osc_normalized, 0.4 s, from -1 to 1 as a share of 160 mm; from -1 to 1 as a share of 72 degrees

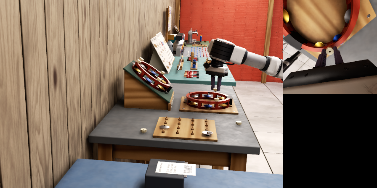R 550 -294 76, 0 -1 -100, 81 -59 1, 24. Base. Camera 797 1612 490, 8 -97 -23, -100 -9 1

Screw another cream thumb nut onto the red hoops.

[0.001, 0.001, -0.025, 0.000, 0.000, 0.000, 1.00, 0.000, 0.000, 0.000]
